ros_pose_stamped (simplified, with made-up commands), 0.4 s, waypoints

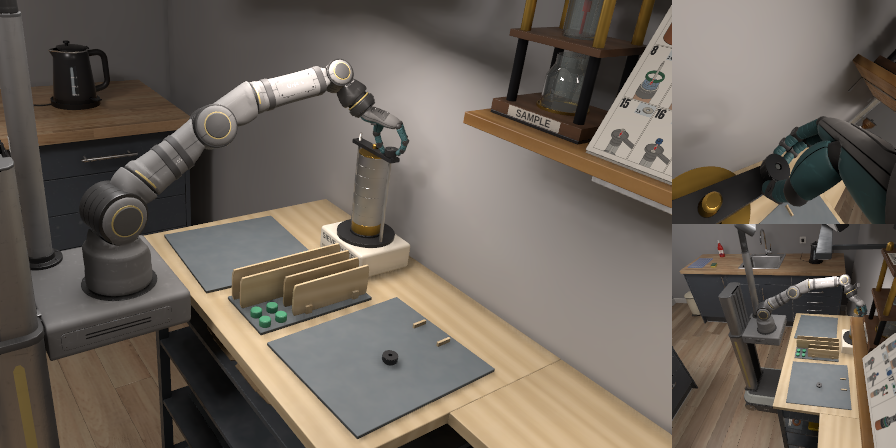R 693 -74 1171, 27 -4 -96, 49 -86 17, 28, tips 11 17 104, 20 58 105, 5 57 105. Base. Camera -255 -1155 1663, 54 72 -44, 82 -56 8
pose: {position: {x: 0.6928, y: -0.0737, z: 1.1708}, orientation: {x: 0.955, y: 0.261, z: 0.128, w: 0.053}}
gripper: {position: 0.0277}
thumb: {thumb_x: 0.0107, thumb_y: 0.0174, thumb_z: 0.1042}
index: {index_x: 0.0198, index_y: 0.0581, index_z: 0.1052}
middle: {middle_x: 0.0053, middle_y: 0.0571, middle_z: 0.1048}
base: {forward: 0.0000, left: 0.0000, turn_left: 0.000}

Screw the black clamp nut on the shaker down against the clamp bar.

pose: {position: {x: 0.6931, y: -0.0724, z: 1.1703}, orientation: {x: 0.841, y: 0.523, z: 0.106, w: 0.087}}
gripper: {position: 0.0351}
thumb: {thumb_x: 0.0117, thumb_y: 0.0139, thumb_z: 0.1044}
index: {index_x: 0.0198, index_y: 0.0629, index_z: 0.1052}
middle: {middle_x: 0.0053, middle_y: 0.0626, middle_z: 0.1049}
base: {forward: 0.0001, left: 0.0000, turn_left: 0.000}
